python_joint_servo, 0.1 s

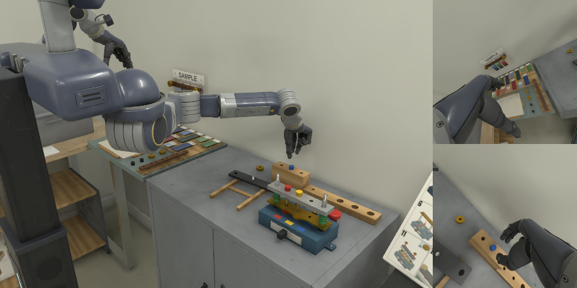R joints -30 81 87 64 -51 -66 -56, 672 -179 1035, -1 0 -100, 96 27 -1, 30, tips 15 24 124, 24 69 125, 6 70 125, -10 40 66, -21 40 59. L joints 88 98 -31 118 98 -112 48, 323 331 1302, 0 -1 -100, -97 -26 0, 96, tips 15 12 123, 21 -106 124, 4 -106 125, -13 -107 122, -28 -104 102. Torso joints 672. Base. Camera -254 -840 1555, 60 69 -40, 74 -67 -2
right.servo_j([-0.529, 1.417, 1.513, 1.116, -0.891, -1.157, -0.969])
right.gripper.move(0.030)
right.move_thumb(0.015, 0.024, 0.124)
right.move_index(0.024, 0.069, 0.125)
right.move_middle(0.006, 0.070, 0.125)
right.move_ring(-0.010, 0.040, 0.066)
right.move_little(-0.021, 0.040, 0.059)
left.servo_j([1.530, 1.712, -0.545, 2.066, 1.718, -1.962, 0.844])
left.gripper.move(0.096)
left.move_thumb(0.015, 0.012, 0.123)
left.move_index(0.021, -0.106, 0.124)
left.move_middle(0.004, -0.106, 0.125)
left.move_ring(-0.013, -0.107, 0.122)
left.move_little(-0.028, -0.104, 0.102)
torso.move(0.672)
base.move(0.000, 0.000, 0.000)

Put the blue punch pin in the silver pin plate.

right.servo_j([-0.519, 1.386, 1.544, 1.071, -0.873, -1.097, -0.972])
right.gripper.move(0.031)
right.move_index(0.024, 0.070, 0.125)
left.servo_j([1.531, 1.710, -0.544, 2.068, 1.718, -1.963, 0.844])
